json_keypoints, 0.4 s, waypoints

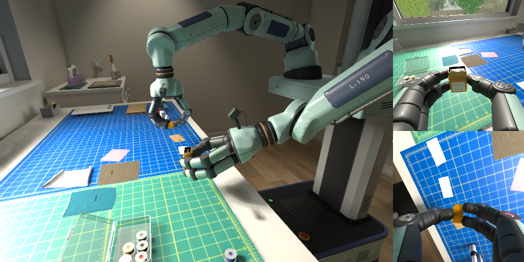R 750 -3 84, -6 -1 -100, 93 -36 -5, 15, tips 0 -20 158, 15 17 160, -15 17 160. L 750 275 86, 89 -28 -36, -30 -95 -1, 31, tips 0 27 176, 15 -27 178, -15 -27 178. Camera 858 729 344, -25 -90 -36, -96 28 -2
{"right": {"points": [756.7, -1.7, 203.7, 733.5, 3.6, 84.8, 765.7, -9.0, 83.1], "thumb": [0.0, -20.0, 157.7], "index": [15.2, 17.1, 159.6], "middle": [-15.2, 17.0, 159.5]}, "left": {"points": [643.0, 308.1, 128.8, 742.3, 250.4, 85.6, 757.6, 299.1, 86.0], "thumb": [0.0, 26.6, 176.1], "index": [15.2, -27.1, 177.9], "middle": [-15.2, -26.9, 177.9]}}

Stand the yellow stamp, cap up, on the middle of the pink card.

{"right": {"points": [744.3, 13.7, 280.3, 717.0, 17.1, 163.1, 735.0, 7.9, 160.4], "thumb": [0.0, -2.8, 148.3], "index": [15.2, 2.2, 152.4], "middle": [-15.2, 2.0, 151.7]}, "left": {"points": [603.7, 181.5, 141.6, 696.1, 115.8, 98.2, 712.2, 148.6, 98.3], "thumb": [0.0, -3.0, 163.3], "index": [15.2, -3.2, 169.0], "middle": [-15.2, -3.0, 169.0]}}
